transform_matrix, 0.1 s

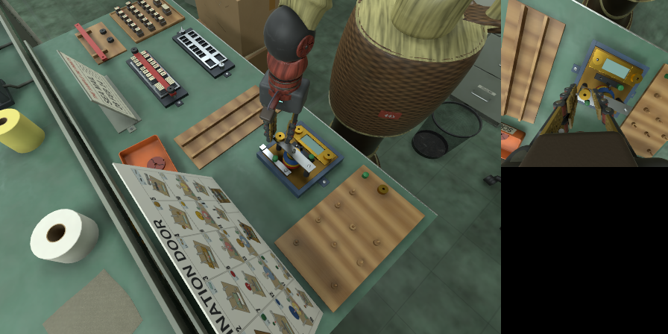R 403 -309 95, -1 0 -100, 17 98 0, 32. Base. Camera 784 -268 635, -44 -15 -88, -24 97 -4
matrix: -0.985 0.173 -0.006 0.403 0.173 0.985 0.004 -0.309 0.006 0.003 -1.000 0.095; gripper: 0.032
base: 0.000 0.000 0.000

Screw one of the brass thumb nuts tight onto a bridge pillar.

matrix: -0.961 -0.277 -0.008 0.404 -0.277 0.961 0.002 -0.308 0.007 0.004 -1.000 0.095
